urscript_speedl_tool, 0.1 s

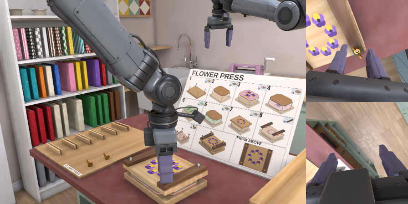R 291 87 1291, -1 99 16, 97 -3 24, 94. L 15 341 611, 0 100 0, 8 0 -100, 42. Base. Camera 1286, -1 26 97, 100 4 0

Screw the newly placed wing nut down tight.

speedl(in_tool([0.000, 0.000, 0.000, 0.00, 0.00, 0.00]), a=5) # right
rq_move(0) # right
speedl(in_tool([0.000, 0.000, 0.000, 0.00, 0.00, -0.42]), a=5) # left
rq_move(233) # left
set_base([0.000, 0.000, 0.00])
